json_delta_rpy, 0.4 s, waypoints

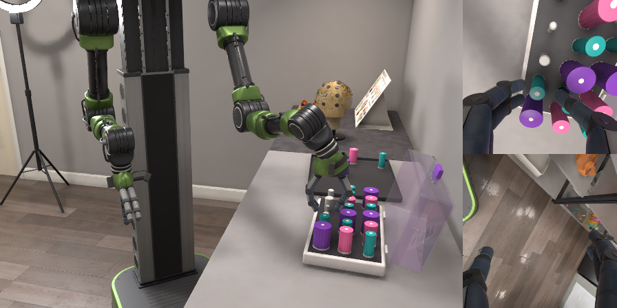R 335 -220 32, 49 0 -87, 87 0 49, 126, tips 0 -75 146, 12 74 147, -12 74 147. L 668 238 127, 1 -3 -100, 57 82 -2, 38, tips 0 28 145, 12 -27 147, -12 -28 147. Base. Camera 1506 -440 636, -85 40 -33, 43 90 0

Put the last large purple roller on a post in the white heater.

{"right": {"position": {"x": -0.4, "y": 0.2, "z": 0.2}, "index": {"index_x": 0.0, "index_y": -0.1, "index_z": 0.0}, "middle": {"middle_x": 0.0, "middle_y": -0.1, "middle_z": 0.0}}, "left": {"position": {"x": -114.7, "y": 107.0, "z": 14.6}, "rotation": {"roll": 1.1, "pitch": -0.3, "yaw": 10.6}, "grip": 0.37, "thumb": {"thumb_x": 0.0, "thumb_y": 3.8, "thumb_z": -0.1}, "index": {"index_x": 0.0, "index_y": -3.6, "index_z": -0.1}, "middle": {"middle_x": 0.0, "middle_y": -3.7, "middle_z": -0.1}}, "base": {"forward": -0.1, "left": -0.1, "turn_left": 0.0}}
